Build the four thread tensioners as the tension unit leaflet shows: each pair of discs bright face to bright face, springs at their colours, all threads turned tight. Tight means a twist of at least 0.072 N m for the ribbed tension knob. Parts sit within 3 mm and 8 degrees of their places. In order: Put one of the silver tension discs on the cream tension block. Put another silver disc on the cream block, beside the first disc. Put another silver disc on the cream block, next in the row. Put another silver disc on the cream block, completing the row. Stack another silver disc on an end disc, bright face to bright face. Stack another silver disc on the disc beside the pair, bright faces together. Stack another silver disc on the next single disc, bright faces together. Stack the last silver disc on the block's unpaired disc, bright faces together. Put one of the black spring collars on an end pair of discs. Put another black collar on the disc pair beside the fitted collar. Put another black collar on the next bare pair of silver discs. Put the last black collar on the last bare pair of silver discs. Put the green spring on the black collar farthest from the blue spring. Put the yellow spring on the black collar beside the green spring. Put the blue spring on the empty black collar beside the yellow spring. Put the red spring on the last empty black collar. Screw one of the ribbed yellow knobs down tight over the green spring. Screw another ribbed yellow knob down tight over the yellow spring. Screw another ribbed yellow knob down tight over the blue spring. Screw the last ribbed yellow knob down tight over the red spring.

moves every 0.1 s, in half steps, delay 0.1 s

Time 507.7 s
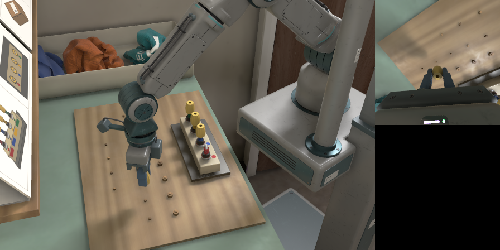C539 R481692442499600500508500600024e542577471

R562478543500460500500
R562478543500460500500
R562480543500462500500
R559480542499462498500
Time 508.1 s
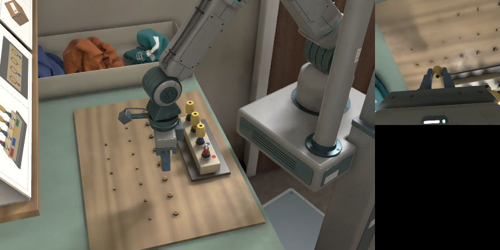C539 R494688451499600500480500598024e549567479

R559478542500462500500
R562478543502462499500
R562480543502462499500
R561484541499460498500
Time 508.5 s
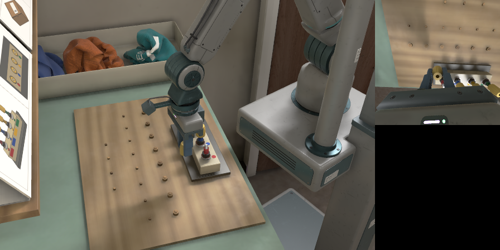C539 R506684459499600500455500589024e557560488

R556488542500460500500
R546496534500462500500
R535504525502464499500e517488511
R519512514500470500500e503498501
